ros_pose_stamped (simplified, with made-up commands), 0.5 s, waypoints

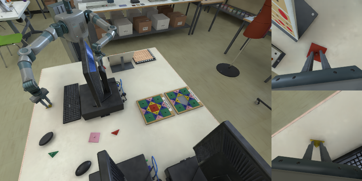R 486 -829 21, 0 0 -100, -18 98 0, 26. L 538 -174 20, 0 0 -100, 16 -99 0, 26. Base. Camera 1476 -972 959, -33 56 -76, 86 51 0
right_pose: {position: {x: 0.4861, y: -0.8289, z: 0.0206}, orientation: {x: -0.089, y: 0.996, z: 0.002, w: 0.001}}
right_gripper: {position: 0.0259}
left_pose: {position: {x: 0.5383, y: -0.1737, z: 0.0204}, orientation: {x: 0.997, y: 0.080, z: -0.002, w: 0.002}}
left_gripper: {position: 0.0259}
base: {forward: 0.0000, left: 0.0000, turn_left: 0.000}

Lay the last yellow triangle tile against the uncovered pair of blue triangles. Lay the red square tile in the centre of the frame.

right_pose: {position: {x: 0.4852, y: -0.8287, z: 0.0207}, orientation: {x: -0.089, y: 0.996, z: 0.002, w: 0.001}}
right_gripper: {position: 0.0069}
left_pose: {position: {x: 0.5383, y: -0.1740, z: 0.0204}, orientation: {x: 0.997, y: 0.079, z: -0.003, w: 0.001}}
left_gripper: {position: 0.0069}
